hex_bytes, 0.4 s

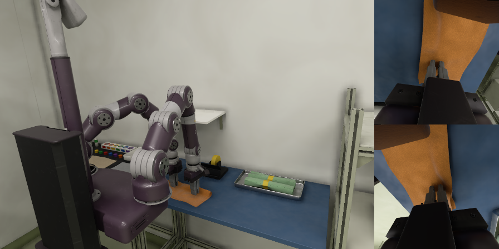R -2 641 1067, 0 100 1, 65 -1 76, 10. L -108 641 1152, 1 100 0, -64 0 -77, 10. Base. Camera 1480, -2 27 96, 100 6 0

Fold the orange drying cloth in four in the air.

82389D70C81280753EC7B8358F37157F37F9549C7A800800800
